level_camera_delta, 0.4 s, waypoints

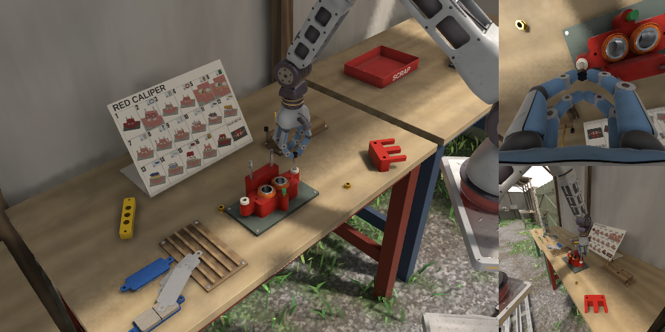R 86 799 1112, 0 100 0, -90 0 -44, 10, tips 18 -12 147, 18 14 147, -18 9 144, -18 -5 144. Base. Camera 1752, -3 61 79, 100 5 0

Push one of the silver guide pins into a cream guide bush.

R500508500500500500490t500507497i500490496m500497498r500503499 B500500500
